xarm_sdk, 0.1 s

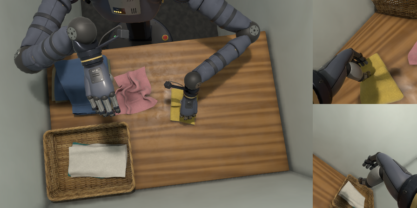R 537 7 482, 48 14 -87, 83 25 50, 40, tips 15 19 124, 21 74 126, 4 74 126, -12 75 122, -27 76 109. L 522 263 68, -1 0 -100, -100 3 1, 24, tips 15 -27 125, 21 -66 126, 4 -67 126, -13 -66 122, -28 -69 110. Base. Camera 604 134 1169, -10 0 -100, -2 100 0
right.set_servo_cartesian([537.0, 6.5, 482.1, 150.2, 0.1, 106.8])
right.set_gripper_position(352)
right.move_thumb(14.9, 19.4, 124.4)
right.move_index(21.1, 74.2, 125.6)
right.move_middle(4.3, 74.2, 125.6)
right.move_ring(-12.5, 74.9, 121.6)
right.move_little(-27.5, 76.4, 109.5)
left.set_servo_cartesian([521.6, 262.8, 68.0, 179.7, -0.2, -91.7])
left.set_gripper_position(213)
left.move_thumb(15.2, -27.1, 124.7)
left.move_index(21.1, -65.6, 125.9)
left.move_middle(4.2, -66.8, 125.7)
left.move_ring(-12.5, -66.5, 121.6)
left.move_little(-27.6, -68.7, 109.5)
base.move(0.0, 0.0, 0.0)

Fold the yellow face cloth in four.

right.set_servo_cartesian([537.1, 6.5, 482.0, 150.3, 0.0, 106.9])
right.move_thumb(15.1, 18.7, 124.6)
right.move_index(21.1, 74.4, 125.7)
right.move_middle(4.3, 74.7, 125.8)
right.move_little(-26.8, 76.2, 109.4)
left.set_servo_cartesian([529.3, 257.4, 52.2, 177.0, 0.1, -91.1])
left.set_gripper_position(161)
left.move_thumb(15.2, -31.1, 124.6)
left.move_index(21.1, -61.0, 125.4)
left.move_middle(4.2, -63.3, 125.7)
left.move_ring(-12.5, -63.2, 121.6)
left.move_little(-27.4, -65.2, 109.4)
